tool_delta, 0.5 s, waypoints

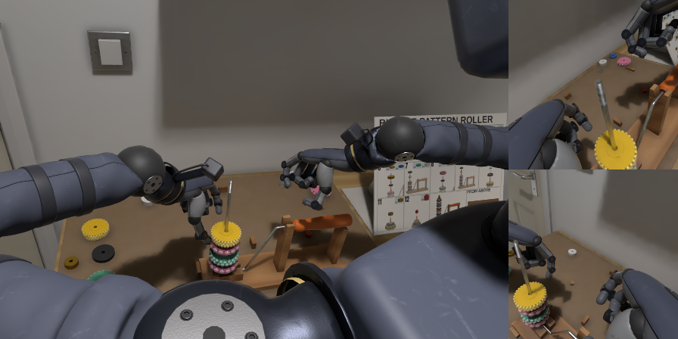R 129 459 561, -38 89 -26, -56 0 83, 26, tips 16 18 106, 16 75 107, 6 44 74, -10 40 66, -21 39 60. L -21 509 523, 38 92 -8, -18 -1 -98, 44, tips 15 -6 121, 15 -88 121, 6 -44 74, -10 -41 65, -21 -39 59. Base. Camera 670, 7 58 81, 99 -11 0

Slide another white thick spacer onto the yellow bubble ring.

R500500500t499499501i500500500m500500500r500500499l500500500 L370416489517504465499t500499501i500500500m500500500r500501501l500500499 B500500500
